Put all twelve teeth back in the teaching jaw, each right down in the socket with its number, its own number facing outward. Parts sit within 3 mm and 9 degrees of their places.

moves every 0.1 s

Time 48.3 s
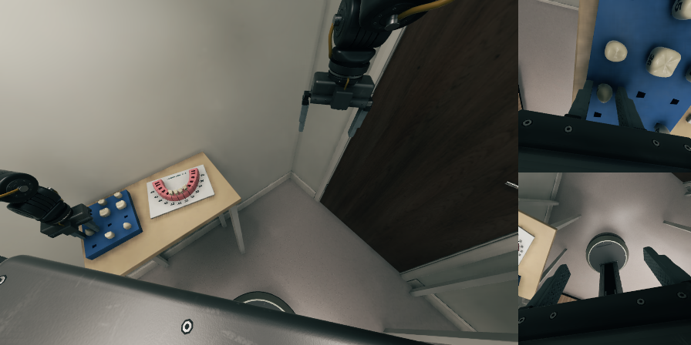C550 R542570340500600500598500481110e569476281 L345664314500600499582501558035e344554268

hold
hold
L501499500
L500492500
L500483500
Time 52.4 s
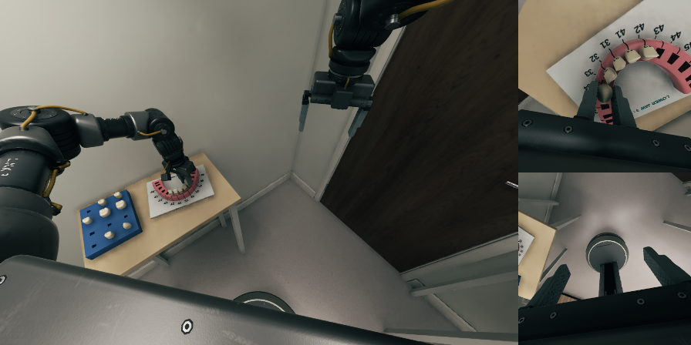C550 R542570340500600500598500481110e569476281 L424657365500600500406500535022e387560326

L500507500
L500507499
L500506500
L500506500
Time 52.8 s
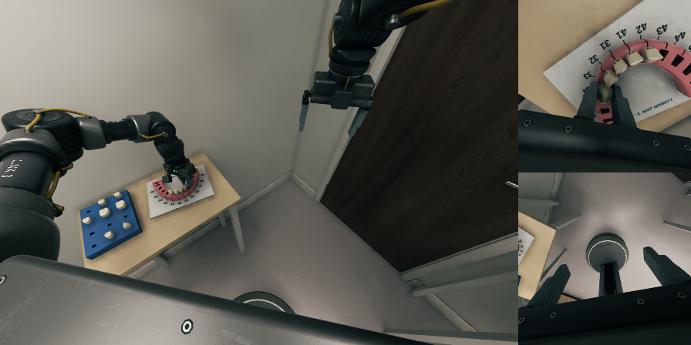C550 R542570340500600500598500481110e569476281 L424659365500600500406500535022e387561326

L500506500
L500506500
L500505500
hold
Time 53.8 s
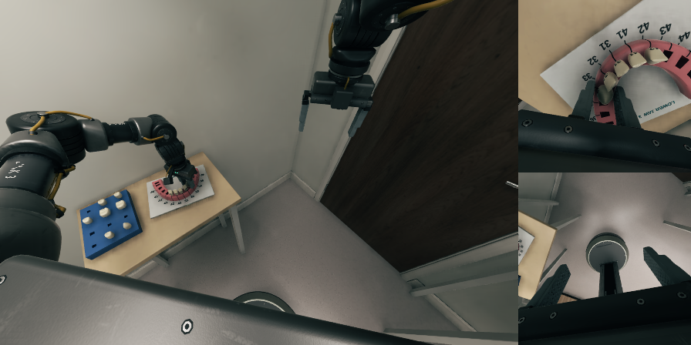C550 R542570340500600500598500481110e569476281 L424662365500600500406500535032e388563326

hold
hold
L500497500
L500491500
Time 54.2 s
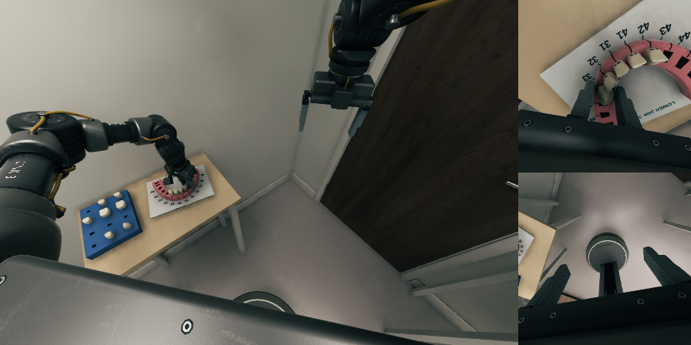C550 R542570340500600500598500481110e569476281 L424662365500600500406500535032e388563326

L500483500
L499476499500502500500
L496474495500506500507
L489478489500515500500
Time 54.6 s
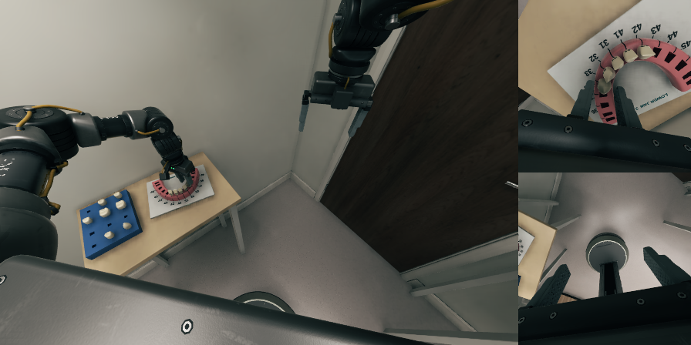C550 R542570340500600500598500481110e569476281 L424654364500600500407500538032e385559325

L480486481500525500500
L472494473500536500500e471488479
L466498467500544500500
L464500463499548500500
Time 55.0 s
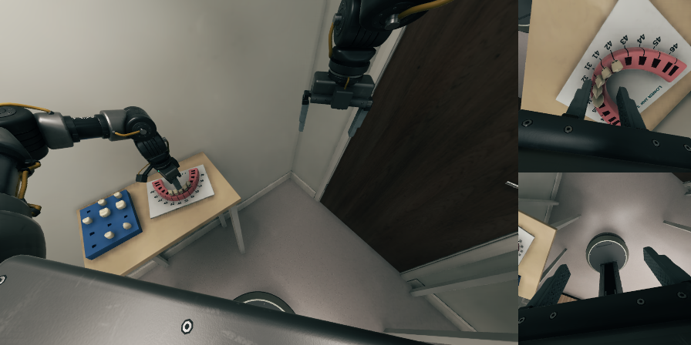C550 R542570340500600500598500481110e569476281 L414650356500600500431500572039e375554318

L463500463499549500500
L464500463500549500500
L463500463500550500500
L463500463500551500500
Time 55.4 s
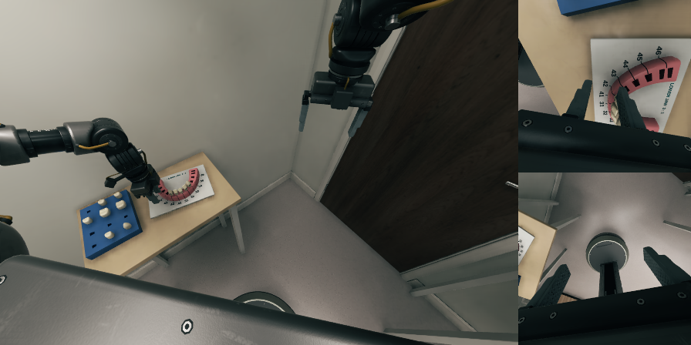C550 R542570340500600500598500481110e569476281 L400650342500600500488500599039e361553304

L463500464500550500500e473496460
L463501463500550500500e475496459
L464502464500548500500
L467506467500545500500
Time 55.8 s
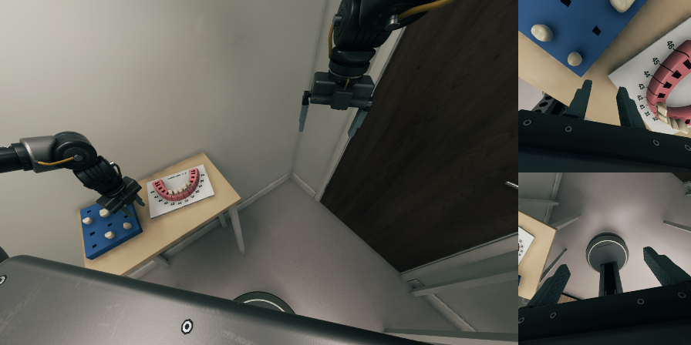C550 R542570340500600500598500481110e569476281 L386651328500600500550500587039e351552288

L471508471500539500500
L479508479499529501500
L487506487500518501500
L495503495500508500500
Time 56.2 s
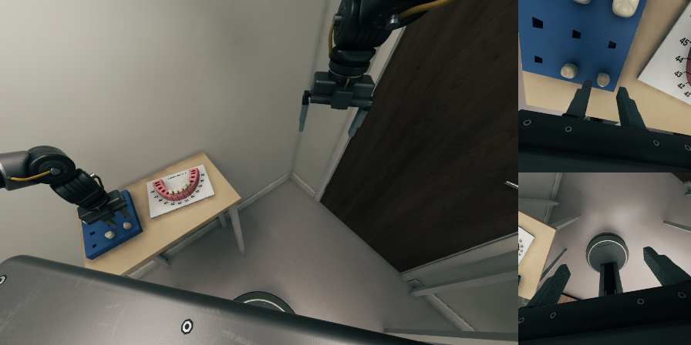C550 R542570340500600500598500481110e569476281 L377654320500600499580501560039e347553278

L499501499
hold
hold
L500508500
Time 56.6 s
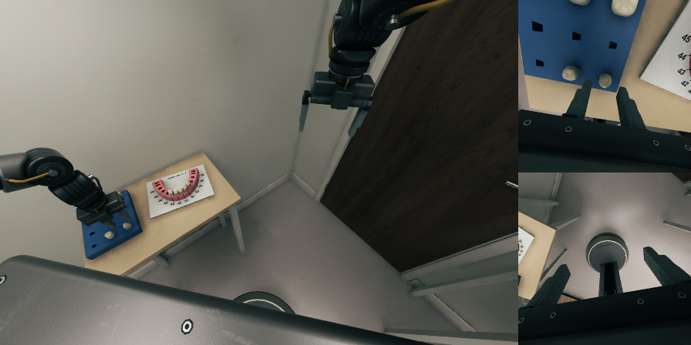C550 R542570340500600500598500481110e569476281 L376654319500600499582500558039e347553277

L500516500
L500523500
L501523501
L501518500
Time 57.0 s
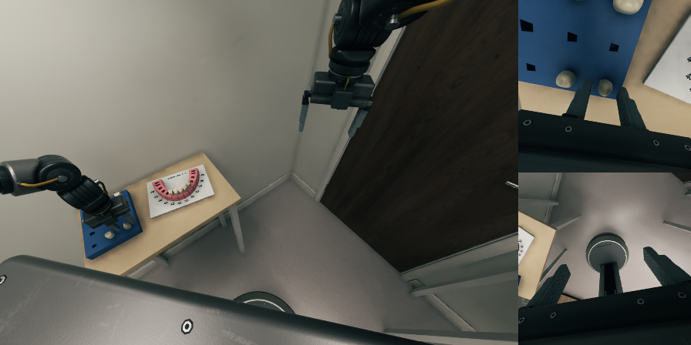C550 R542570340500600500598500481110e569476281 L377661319500600499582500558039e348554281

L500511500500500500480
L500505500
hold
hold
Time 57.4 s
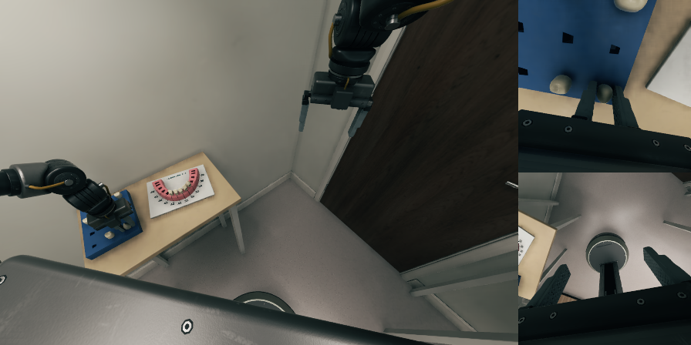C550 R542570340500600500598500481110e569476281 L377664320500600499582500558022e349555282

hold
hold
L500498500
L500492500
L500483500
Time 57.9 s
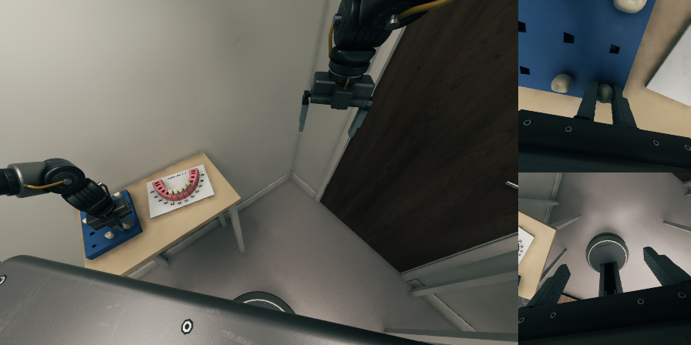C550 R542570340500600500598500481110e569476281 L377663320500600499582500558021e349555282

L501472501
L504463504500498500500
L511461513500494500500
L519464525500488500500
